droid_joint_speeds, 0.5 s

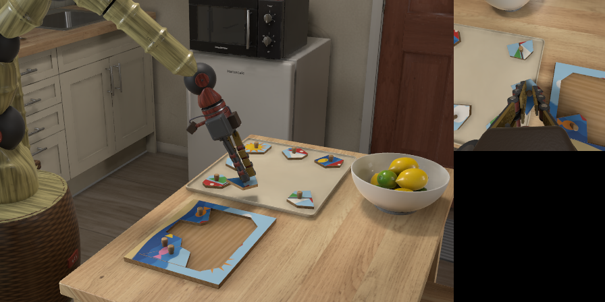R joints -13 6 31 96 -13 23 24, 661 118 87, 42 0 -91, 0 -100 0, 13. Torso joints 31. Base. Camera 903 -1303 743, -19 91 -38, 98 20 0

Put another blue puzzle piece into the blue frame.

[0.07, -0.14, 0.14, 0.00, -0.44, 0.18, 0.95, 1.00, 0.000, 0.000, 0.000, 0.000]
